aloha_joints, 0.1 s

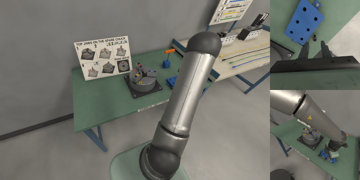R joints 44 40 -4 87 4 53 -3, 436 -426 891, 0 0 -100, -73 -69 0, 34. Torso joints 479. Camera 4 123 1486, 60 -23 -77, -36 -93 0
[0.769, 0.690, -0.078, 1.522, 0.064, 0.933, -0.053, 0.31, 0.479]

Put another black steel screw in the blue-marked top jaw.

[0.768, 0.709, -0.080, 1.531, 0.069, 0.906, -0.047, 0.31, 0.479]
